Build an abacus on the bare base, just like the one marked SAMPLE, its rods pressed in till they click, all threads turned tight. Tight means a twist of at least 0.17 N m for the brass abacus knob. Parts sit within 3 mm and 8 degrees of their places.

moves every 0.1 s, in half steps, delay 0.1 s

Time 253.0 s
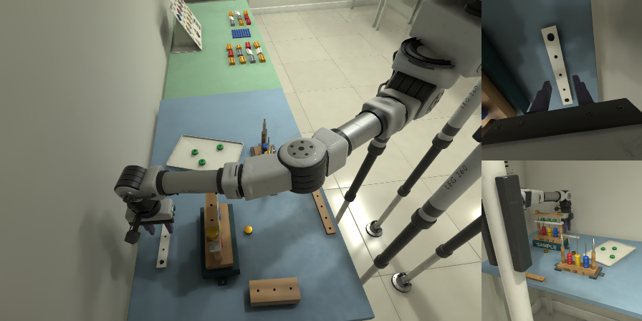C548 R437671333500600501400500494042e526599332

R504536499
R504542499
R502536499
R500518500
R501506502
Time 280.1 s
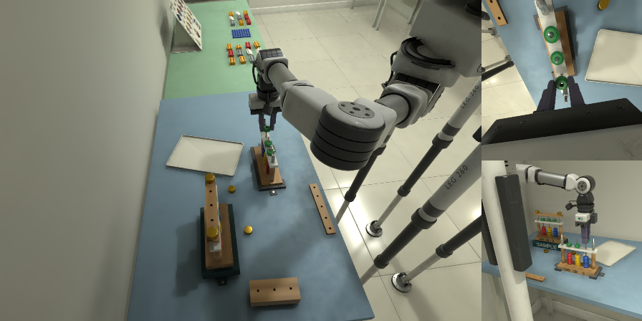C548 R516644409500600500401500489024e537570322

R500524500
R498510501
hold
hold
hold
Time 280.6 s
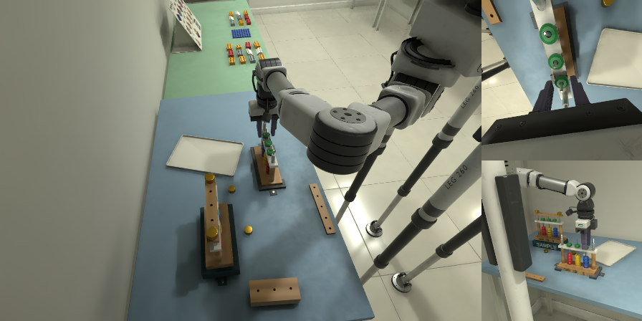C548 R515649409500600500401500489034e536573323

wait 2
R502480499
R502456499
R500434500
R500426500
R500436500
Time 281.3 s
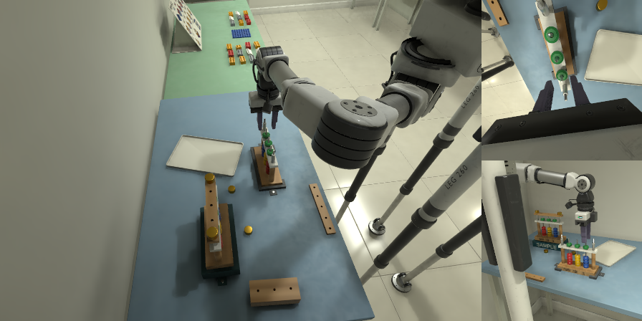C548 R516639409500600500401500489034e538569322

R500454500
R500476500
R500490500
hold
hold
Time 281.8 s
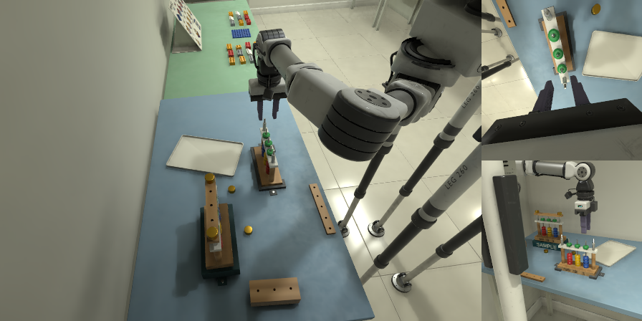C548 R516631409500600500401500489034e540564322

B499500500
B491500500
B476500500
B459500500
B449500500
B447500500
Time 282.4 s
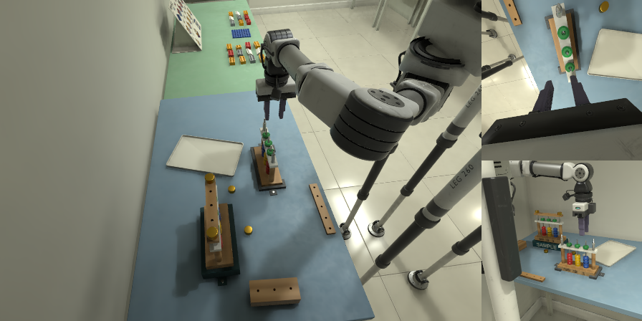C548 R524631410500600500401500489034e548564323

B453500500
B466500500
B483500500
hold
hold
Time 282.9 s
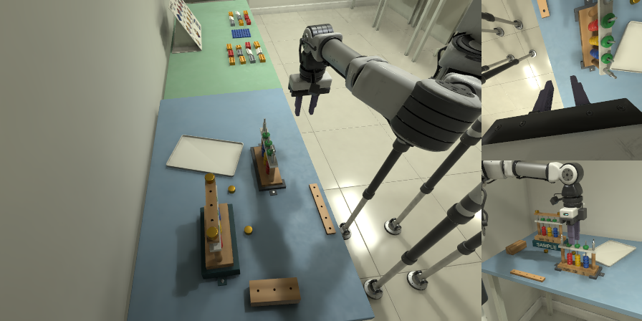C548 R546631412500600500401500489034e569564325

hold
hold
hold
hold
R504516475500500500508
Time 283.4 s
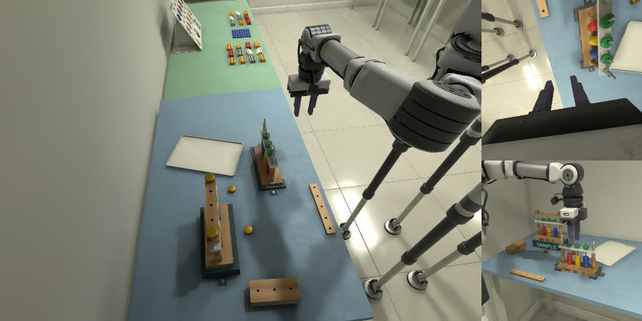C548 R544631412500600500401500489034e568564325

R512530447
R516544423
R517550414
R518554409
R519554407
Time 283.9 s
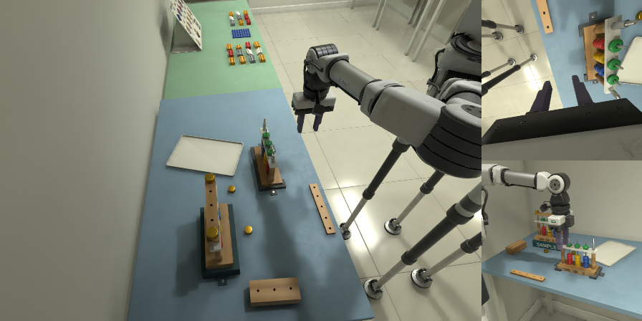C548 R547639398500600500401500489042e579569314

R519554407
R519554407
R520554409
R519556407
R516560412
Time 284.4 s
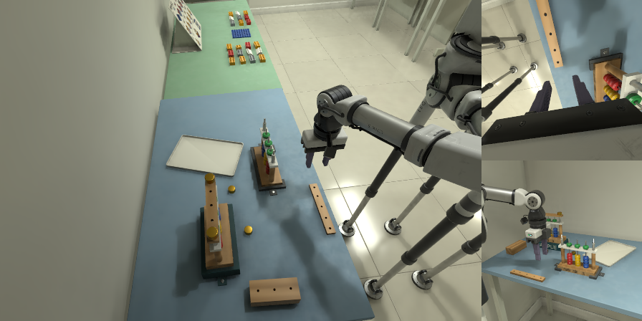C548 R553654374500600500401500489042e603577301

R515562419
R511560439
R509554463
R503534484
hold
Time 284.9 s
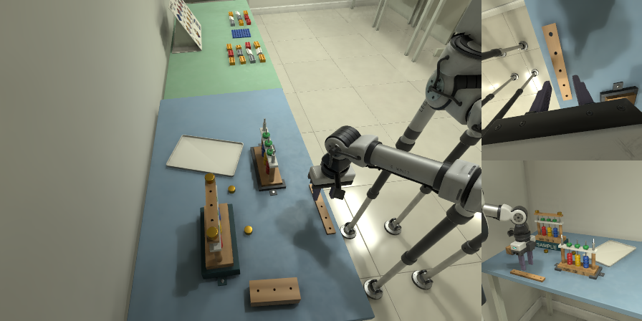C548 R556669356500600500401501489042e619584296

hold
hold
hold
R501520497
R503540497
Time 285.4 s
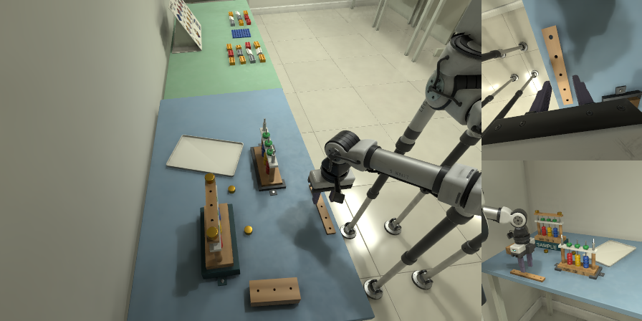C548 R556671356500600500401500489042e619584296

R503544497500498500500
R502534499
R500520500
hold
hold
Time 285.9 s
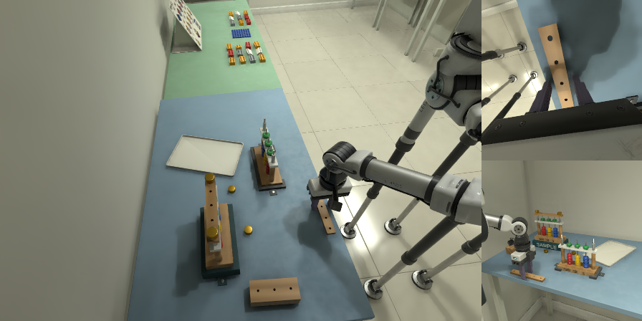C548 R557679355500600500401500488042e618589296

R500498500500500500474
R500500500
hold
hold
hold
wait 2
